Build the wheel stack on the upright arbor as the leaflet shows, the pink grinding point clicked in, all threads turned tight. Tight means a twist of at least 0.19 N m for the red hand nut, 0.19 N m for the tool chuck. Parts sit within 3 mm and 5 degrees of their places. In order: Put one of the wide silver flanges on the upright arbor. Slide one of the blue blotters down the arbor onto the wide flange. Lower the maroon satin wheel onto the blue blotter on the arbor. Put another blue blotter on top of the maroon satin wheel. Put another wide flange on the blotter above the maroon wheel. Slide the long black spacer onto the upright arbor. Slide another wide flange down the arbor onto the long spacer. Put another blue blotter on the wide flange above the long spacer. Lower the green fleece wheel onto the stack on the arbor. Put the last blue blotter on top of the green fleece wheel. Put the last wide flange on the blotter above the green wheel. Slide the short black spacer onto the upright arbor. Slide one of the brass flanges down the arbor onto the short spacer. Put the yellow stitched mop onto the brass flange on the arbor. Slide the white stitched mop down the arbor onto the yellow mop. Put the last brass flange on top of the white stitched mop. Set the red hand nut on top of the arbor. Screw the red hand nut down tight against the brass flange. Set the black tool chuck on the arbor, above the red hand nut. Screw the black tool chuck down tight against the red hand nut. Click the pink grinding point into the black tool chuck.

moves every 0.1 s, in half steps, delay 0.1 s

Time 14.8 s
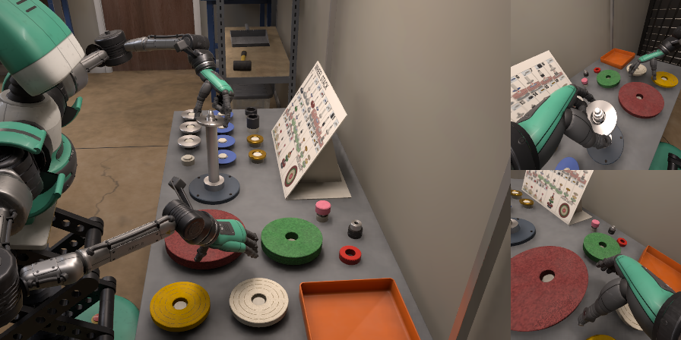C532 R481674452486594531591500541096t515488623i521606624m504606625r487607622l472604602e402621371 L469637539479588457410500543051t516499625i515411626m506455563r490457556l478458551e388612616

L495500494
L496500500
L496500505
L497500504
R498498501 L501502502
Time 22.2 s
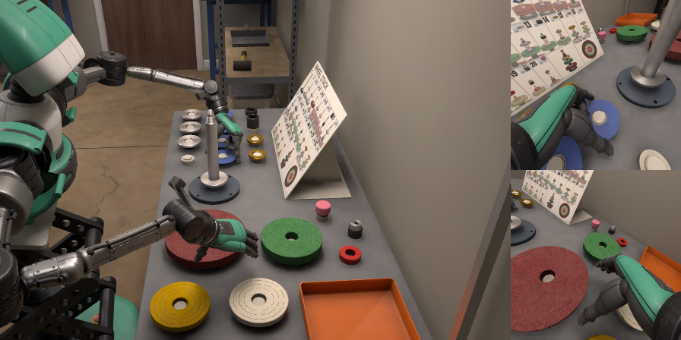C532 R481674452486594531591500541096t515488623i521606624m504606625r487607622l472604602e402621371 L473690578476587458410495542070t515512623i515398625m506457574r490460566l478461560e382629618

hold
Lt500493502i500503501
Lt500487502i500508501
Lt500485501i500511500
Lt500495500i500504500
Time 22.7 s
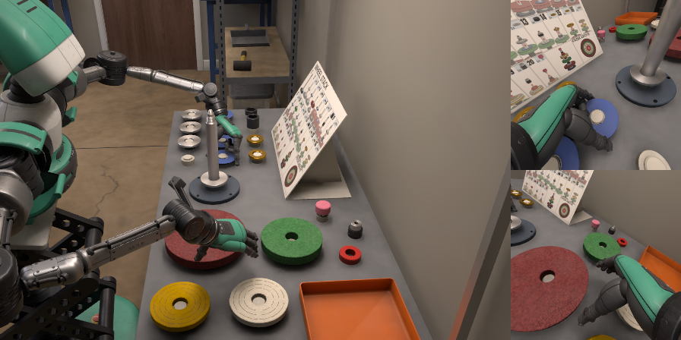C532 R481674452486594531591500541096t515488623i521606624m504606625r487607622l472604602e402621371 L473690578476587458409496542060t515505625i515403626m506457574r490460566l478461560e382629618

Lt500492502i500506502m500500499r500500499l501500499
Lt500480503i500517503m500500497r500500497l501500497
Lt501471502i501528502
Lm500500497r500500497l501500497
Lt501470500i501528501m500500497r500500497l501500497
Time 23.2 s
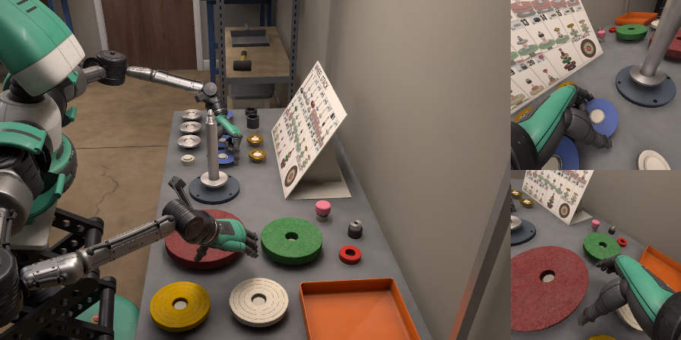C532 R481674452486594531591500541096t515488623i521606624m504606625r487607622l472604602e402621371 L473690578476587458409496542056t515502625i515405627m506456572r490460563l479461557e382629618

Lm500500497
Lm500500497r500500497l500500498
Lt500471500m500500497r500499497l500500498
hold
L500500500m500500497r500499498l500499498
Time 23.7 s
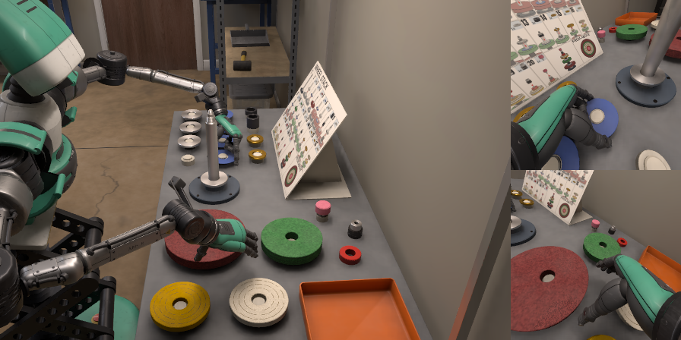C532 R481674452486594531591500541096t515488623i521606624m504606625r487607622l472604602e402621371 L473690578476587458409496542056t515502625i515406627m506456567r490460559l479461553e382629618

hold
L500498500
L500486500m500499498r499499499l500499499
L500466500
L500440500
L500422500r500498499l500499499
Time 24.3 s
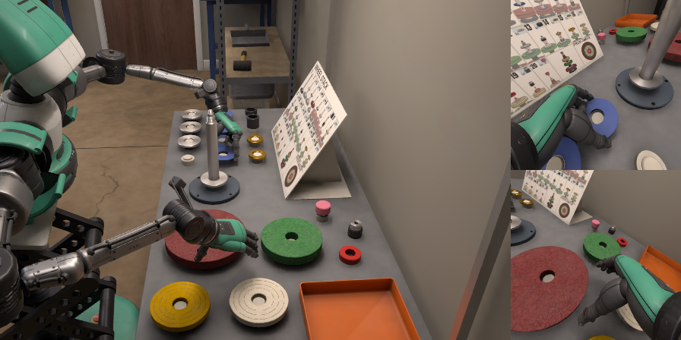C532 R481674452486594531591500541096t515488623i521606624m504606625r487607622l472604602e402621371 L473683578476587458409496542056t515502625i515406627m506455563r490459557l478459551e381627619

L500408500
L500398500
L500396500e503466501
L499396498
L499396494
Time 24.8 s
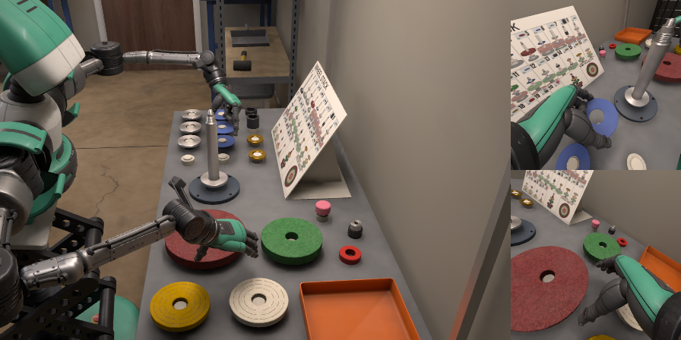C532 R481674452486594531591500541096t515488623i521606624m504606625r487607622l472604602e402621371 L473661579476587458409496542056t515502625i515406627m506455563r490457556l478458550e380621619

L498398487
L497402472
L495410455
L492422432e516468492
L490436415
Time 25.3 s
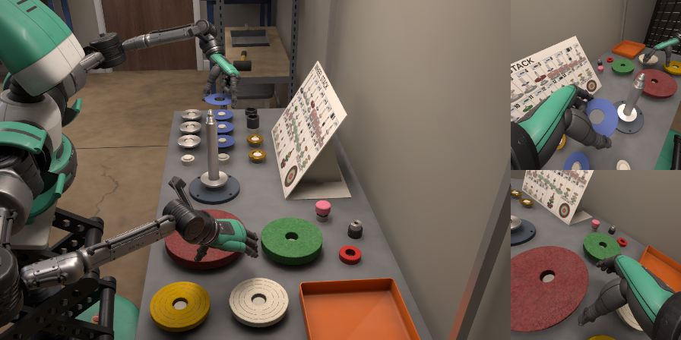C532 R481674452486594531591500541096t515488623i521606624m504606625r487607622l472604602e402621371 L472635571476587458409496542056t515502625i515406627m506455563r490457556l478458550e382614618

L489452400
L489466395
L489478395
L489486404e524480485
L491500435
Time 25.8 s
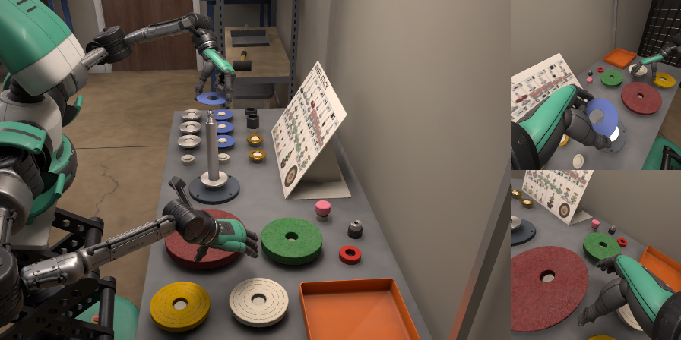C532 R481674452486594531591500541096t515488623i521606624m504606625r487607622l472604602e402621371 L470626545476587458410495542056t515502625i515406627m506455563r490457556l478458550e388609615

L494514467
L499524489
L499524498
hold
L500504500
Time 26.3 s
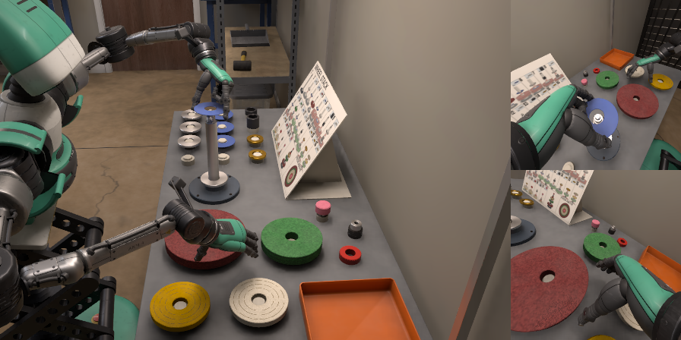C532 R481674452486594531591500541096t515488623i521606624m504606625r487607622l472604602e402621371 L469630539476587458410495542056t515502625i515406627m506455563r490457556l478458550e390608614

hold
hold
hold
L499514498
L498526496502500499500
L499534498
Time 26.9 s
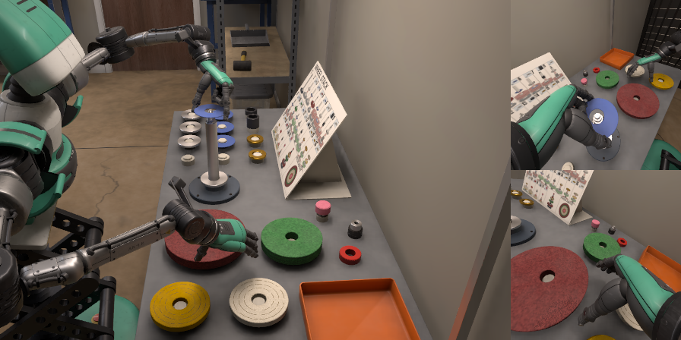C532 R481674452486594531591500541096t515488623i521606624m504606625r487607622l472604602e402621371 L469633538476588458410495542056t515502625i515406627m506455563r490457556l478458550e390609615

L500530500
L498524501
L498516501
L496510502
L495506503
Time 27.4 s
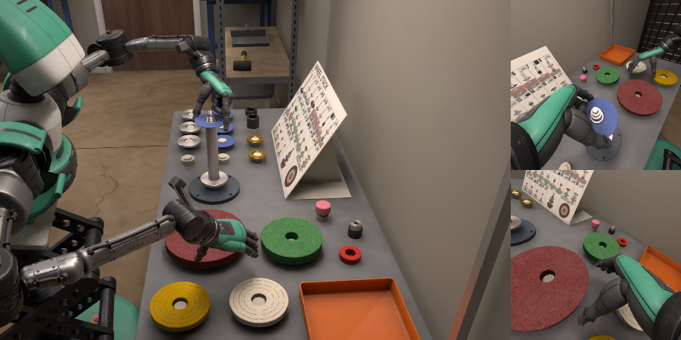C532 R481674452486594531591500541096t515488623i521606624m504606625r487607622l472604602e402621371 L469638538476588458409496542056t515502625i515406627m506455563r490457556l478458550e389611615

L499504503
L504504503
L504504500
L504502495
L499502494
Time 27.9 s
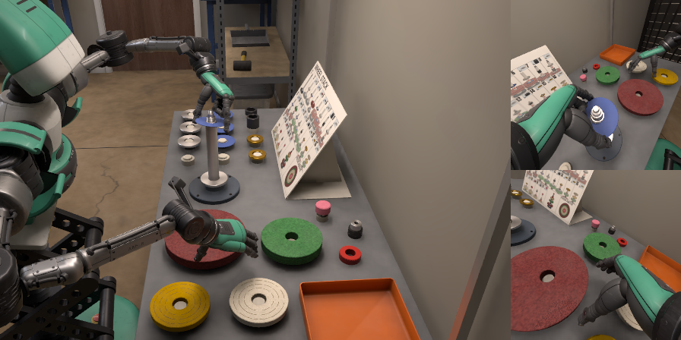C532 R481674452486594531591500541096t515488623i521606624m504606625r487607622l472604602e402621371 L469639539476588458410496542056t515502625i515406627m506455563r490457556l478458550e389612615

L495502494t502471501
L493502499
L496500505
L497500504
L500502500
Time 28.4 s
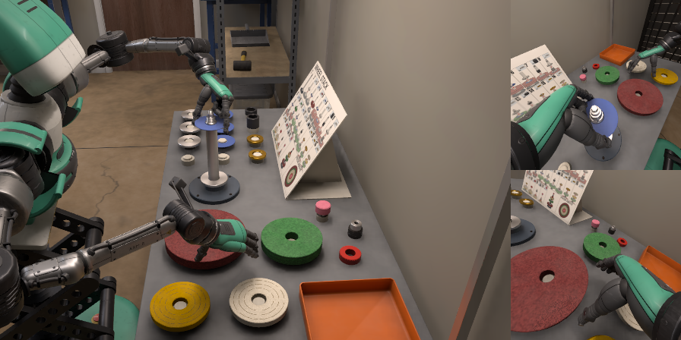C532 R481674452486594531591500541096t515488623i521606624m504606625r487607622l472604602e402621371 L468640538476588458410496542056t515501625i515405626m506455563r490457556l478458550e389612616

L502506499
L500508500
hold
hold
L500500500
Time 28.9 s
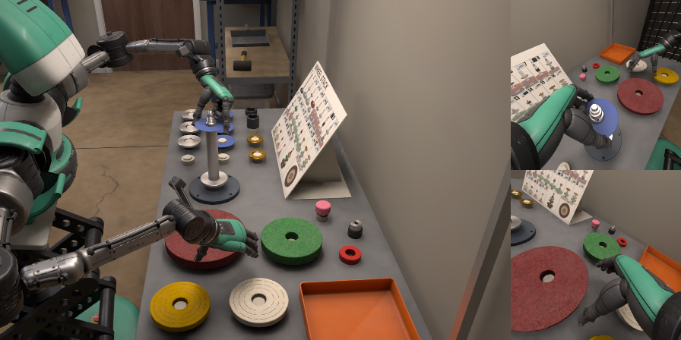C532 R481674452486594531591500541096t515488623i521606624m504606625r487607622l472604602e402621371 L469641538476588458410495542056t515502625i515406627m506455563r490457556l478458550e389613616

hold
L500502500
L500518500
L500540500e496504502
L500564500
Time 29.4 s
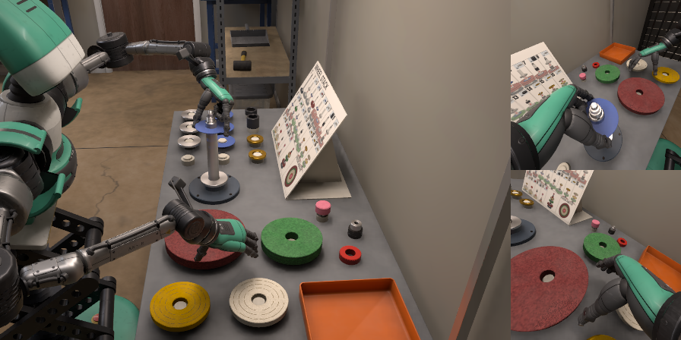C532 R481674452486594531591500541096t515488623i521606624m504606625r487607622l472604602e402621371 L469643538476588458410496542056t515502625i515406627m506455563r490457556l478458550e389613616

L500576500
L498586501
L500586500
L500586500
L500584500e502522499
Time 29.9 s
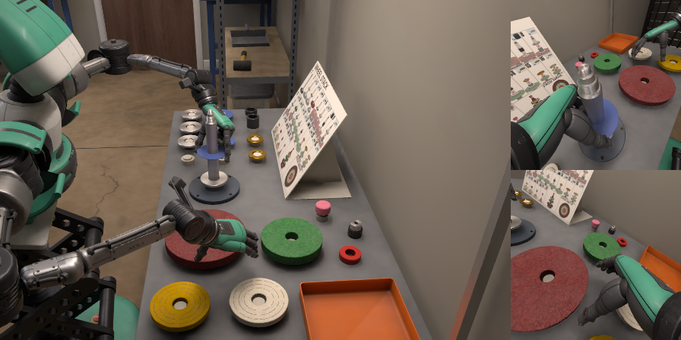C532 R481674452486594531591500541096t515488623i521606624m504606625r487607622l472604602e402621371 L469664538476588458410495543056t515502625i515406627m506455563r490457556l478458550e388619616

L500578500
L500568500
L499550498
L499536498t500478501i501521501
L498520501t500493501i500507501
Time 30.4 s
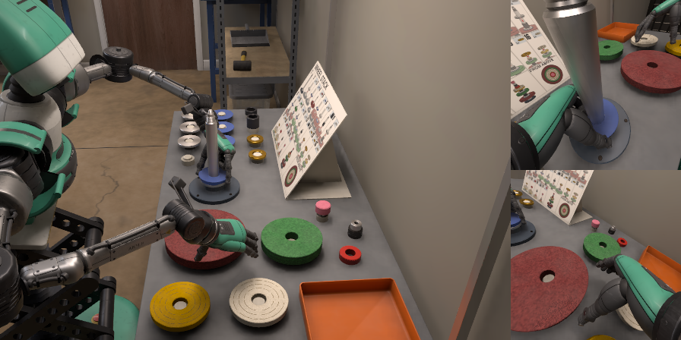C532 R481674452486594531591500541096t515488623i521606624m504606625r487607622l472604602e402621371 L469683538476588458410496542056t515502625i515406627m506455563r490457556l478458550e389626615

L500508500t500501500i500499500
Lt500501500i500499500
L500498500t500501500i500499500
Lt500501500i500499500
Lt500505499i500496499m500500502r500501501l500501501
Lt500506498i500494498m500501506r500501502l501503503
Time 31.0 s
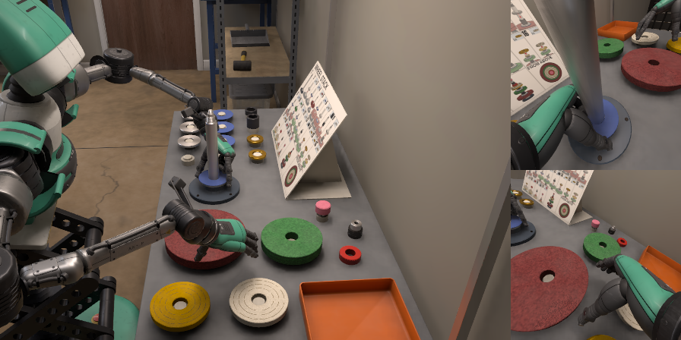C532 R481674452486594531591500541096t515488623i521606624m504606625r487607622l472604602e402621371 L469683538476588458410496542062t515506625i515402626m506455563r490457556l478458550e389626615

Lt500505499i500493498r500502506l500501504
Lm500500506r500501504l501501503
Lm500500506r500501507l501500506
Lm500500502
L500496500m500500503
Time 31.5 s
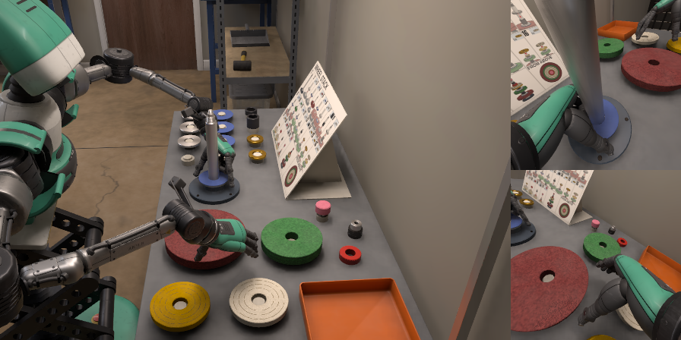C532 R481674452486594531591500541096t515488623i521606624m504606625r487607622l472604602e402621371 L469683538476588458409496542072t515512623i515394623m506456571r490459562l479461555e389626615

L501480502m500500503r500500502
L503458505500498500500
L505432511500496500500m500500502
L508410516502494499500m500499500e489464505
L508398520502494499500m500500499e491460505
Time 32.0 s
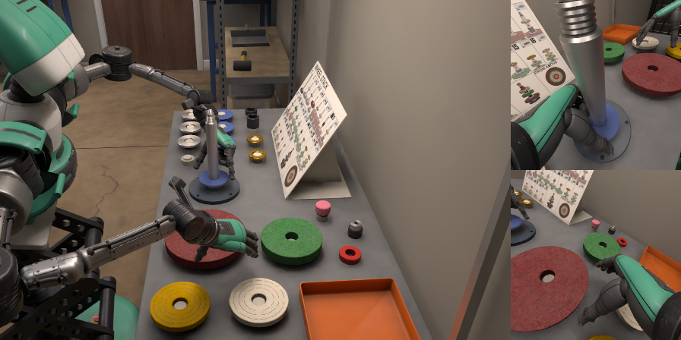C532 R481674452486594531591500541096t515488623i521606624m504606625r487607622l472604602e402621371 L469675539477588458409496541072t515512623i515394623m506456575r490460566l479460559e388624616

L510394520502494499500e493462504
L509396518501492502500
L509392518501492502500
L508392516502494499500
L508394512502494499500
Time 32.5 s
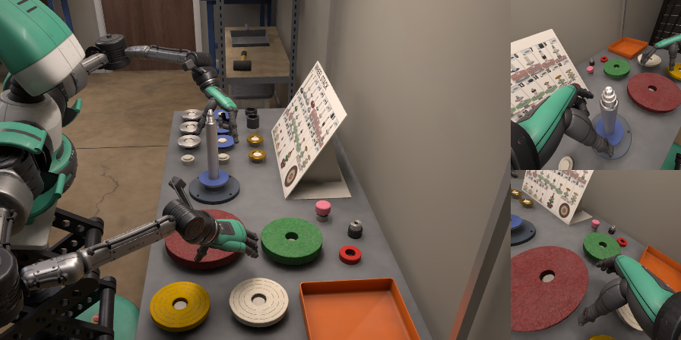C532 R481674452486594531591500541096t515488623i521606624m504606625r487607622l472604602e402621371 L472646545480588457406495534072t515512623i515394623m506456574r490459566l479460559e387613617

L504402498502492499500e509462491
L498416483503490501500e508458489
L492440466504482500500
L486462455504472498500
L480484443505466497500
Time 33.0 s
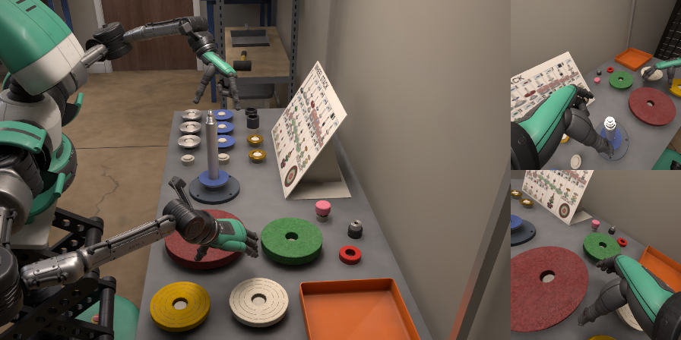C532 R481674452486594531591500541096t515488623i521606624m504606625r487607622l472604602e402620371 L473625542485589458403495525072t515512623i515394623m506456574r490459566l479460559e388605614

L479494432505464497500
L474504419506464499500
L471512414506464499500e530454467
L470518410508464498500
L471522414507462496500
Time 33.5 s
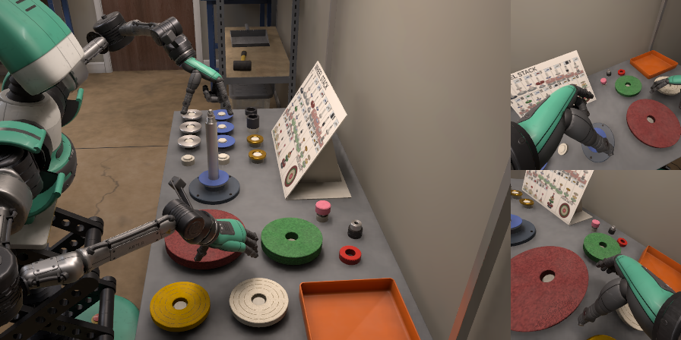C532 R481675452486594531591500541096t515488623i521606624m504606625r487607622l472604602e402621371 L466625522501592461401497490072t515512623i515394623m506456574r490459566l479460559e394593607

L475528421505462497500
L477536429504464498500
L480548438504472500500e548468431
L482560448504480498500e542480438
L487578462502490499500e541506452
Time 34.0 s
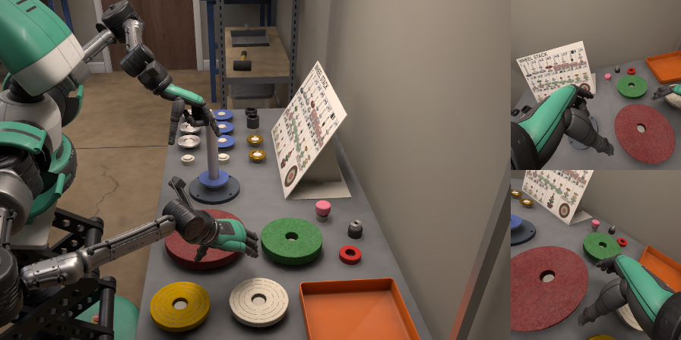C532 R481674452486594531591500541096t515488623i521606624m504606625r487607622l472604602e402621371 L461634505512594467407499463072t515512623i515394623m506456574r490459566l479460559e405585593

L491594473500496500500e539524466
L495604487e534532478
L499604494e530536484
L499600498e529544487
L500588500e528544488
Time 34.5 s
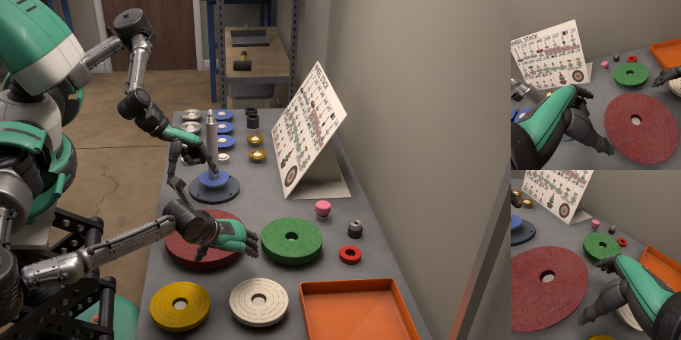C532 R481674452486594531591500541096t515488623i521606624m504606625r487607622l472604602e402621371 L459658499514594469409500459072t515512623i515394623m506456574r490459566l479460559e415590584

L500566500e518530491
L498546501
L498524501
hold
hold
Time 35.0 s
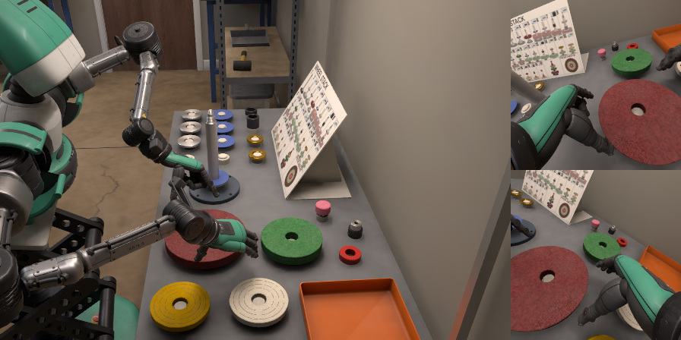C532 R481674452486594531591500541096t515488623i521606624m504606625r487607622l472604602e402621371 L459674498514594469409500459072t515512623i515394623m506456574r490459566l479460559e419598582

hold
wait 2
Li502500500m500500504
Li504500501m499496522
Li507500501m499473543
Li507500501m500448545
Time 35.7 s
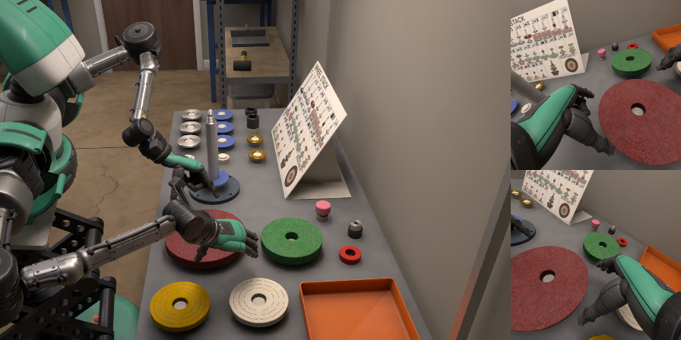C532 R481674452486594531591500541096t515488623i521606624m504606625r487607622l472604602e402621371 L459674498514594469409500459074t515512623i519394624m505452599r490459566l479460559e419598582

Lm501445527
Lm501466507
Lm501483500
Lm500493499
hold
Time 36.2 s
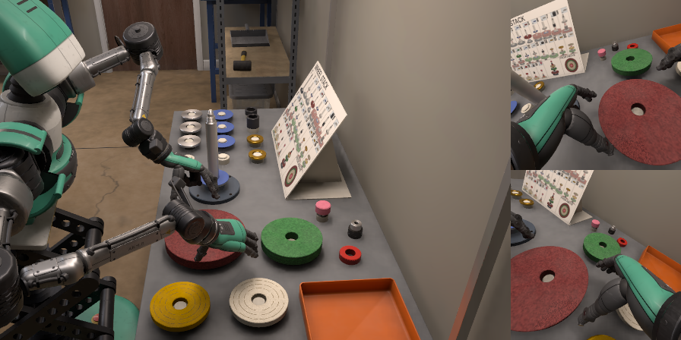C532 R481674452486594531591500541096t515488623i521606624m504606625r487607622l472604602e402621371 L459674498514594469409500459096t515512623i524396625m506395626r490459566l479460559e419598582

Rr500499500
Ri501500500m501500500r500480501l501492504
Ri502500500m502500500r501448487l503463506
Ri502500500r502437457l507439486
Rr502458447l506447460
Rr502486461l505474456
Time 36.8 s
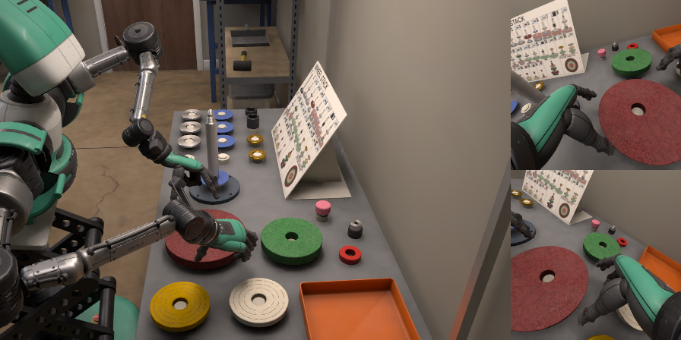C532 R481674452486594531591500541096t515488623i523606624m506606625r489544594l476551600e402621371 L459674498514594469409500459096t515512623i524396625m506394625r490459566l479460559e419598582

Rr501499487l501496474
Rr500500498l500500492
R500502500r500500498l500500498 L500502500
R499514503l500500498 L499514503
R496528506 L499530503
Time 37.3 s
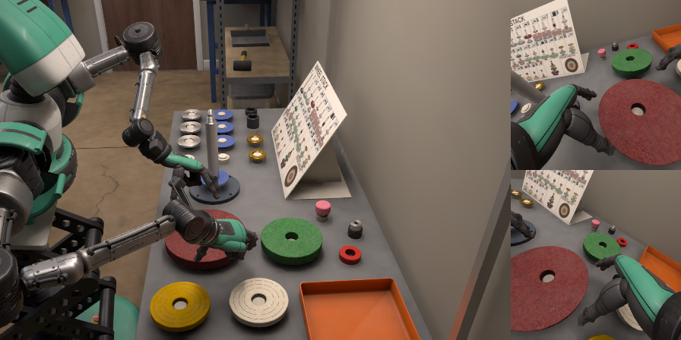C532 R481675452486594531591500541096t515488623i523606624m506606625r490540569l479539563e402621371 L459674498514594469409500459096t515512623i524396625m506394625r490460566l479460559e419598582

R496540509r500500499l500500498 L496542502
R497544511r500501499l500500498 L498544501e510518493
R496538509 L498540501
R494530510 L500532500
R495518512 L502520495
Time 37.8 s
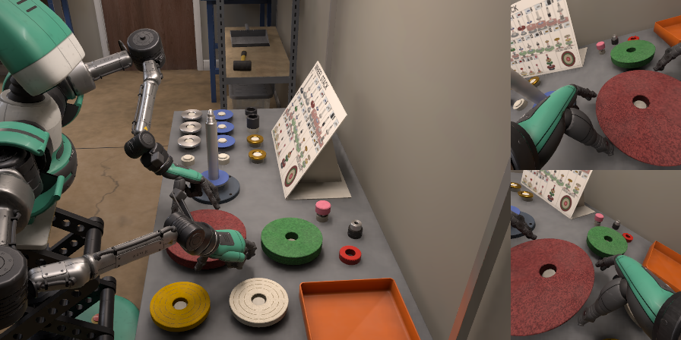C532 R480685455486594531591500541096t515488623i523606624m506606625r490540566l479539560e404621372 L459684499514594469409500459096t515512623i524396625m506394625r490460566l479460559e422604580

R494506514 L505506488
R494500514 L506500486
R493498513 L505500484
R494498510i501500500
Rt505502501 Lt504500500
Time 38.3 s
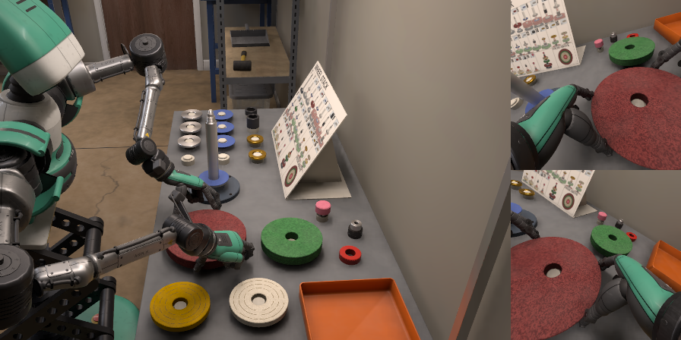C532 R479686457486594531591500541096t511486622i522606624m506606625r490540566l479539560e405621373 L460686497514594469409500458096t512512623i522395624m506394625r490459566l479460559e423605578

R496500506i503499501 Lt506500501i504499500
Rt508503502i504498501 Lt507500501
Rt508503502 Lt508500501i505499500
Rt509504502i504496501 L501498493t508499501
R496500509t510505502 L503498492t509499501i505501500
R496498509i504496501 L502496490t509498501
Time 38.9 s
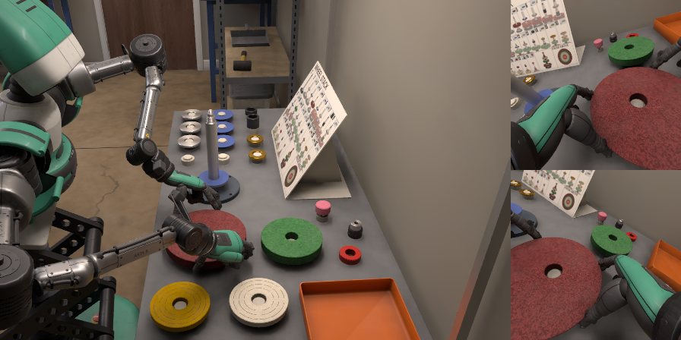C532 R479686457486594531591500541096t511486622i523607624m506606625r490540566l479539560e406621373 L460686497514594469409500458096t512513622i522393624m506394625r490459566l479460559e423605578

R496486509t511505503 L502484490t510498501i505502500
R496470509t512506503i504496502 L502468490t511497502e496480497
R495448512 L501446493t511496502i506502501e490468503
R493432517502502499500t514508503i504495502 L499432498t512495502e483462515
R490420523500506500500t515508503 L505420509499508498500e473458530
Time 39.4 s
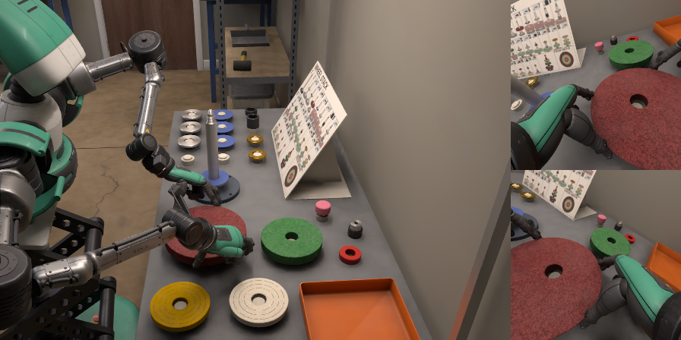C532 R479681457486594531591500541096t511485622i524608623m506606625r490540566l479539560e405621372 L460681497514594469409500458096t512515622i522394624m506394625r490460566l479460559e422602579

R487414527500512500500t516509503i504493502e503492501 L511412517499514498500t513495502e461458542
R484414531500514500500i503493502 L513410520500516500500t513495502i506503501e458464546
R483412533501514502500t516510503i503493502 L511410521500516500500t514495502e456466545
R484412535501514502500t516511504i503493502 L511410521497516499500e454470542
R486412534500514500500t517511504i503492502 L511410521497514499500t515495502e455474539
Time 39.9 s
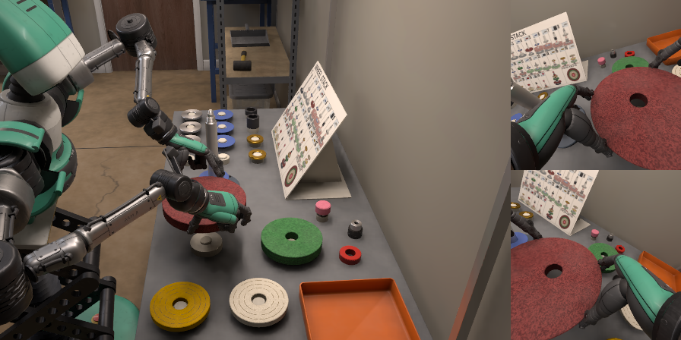C532 R477658463489594532595500531096t512485622i524608623m506606625r490540566l479539560e405618373 L462659504510594468405500468096t512513623i524392623m506394625r490460566l479460559e410591592

R487412536500512500500i502491503 L511408521499514498500t515495502i505505502e458478533
R486412534501512502500t518512504i502489503 L510408520499514498500t516495502i505506502e462480526
R484412535503514501500t518513504i502487504 L510410520499514498500i504507502e464484523
R483414538502514499500t519513504i501486504 L508412520497514499500t516495502e468490521
R485418546500514500500t519514504i501485504 L509416527497516499500t517494502i504506502e469496523
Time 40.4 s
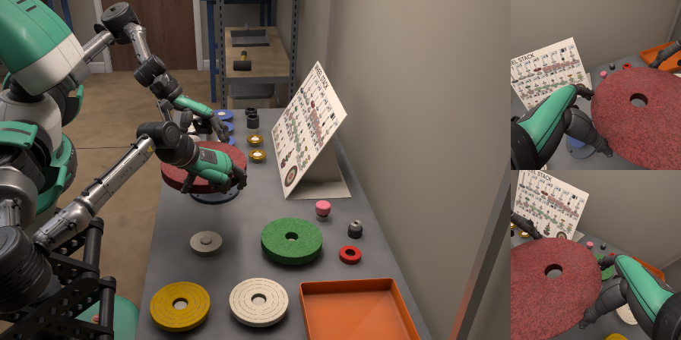C532 R475639468493594533598500521096t513485622i524607624m506606625r490540566l479539560e411614375 L465639511507594467402500478096t513514622i524393624m506394625r490459566l479460559e401588599

R488422556500516500500t519515504i501485504 L509420536500516500500t517493503e469496523
R489438571500512500500t520516505 L505436549500512500500t517492503e466504526
R493452582500508500500t520517505 L502450562t517491503e462512531
R496468592t521519505i502486503e561450563 L500468570t517490503e460522536
R498482598t521519505e558452569 L500482574t517490503e456522536
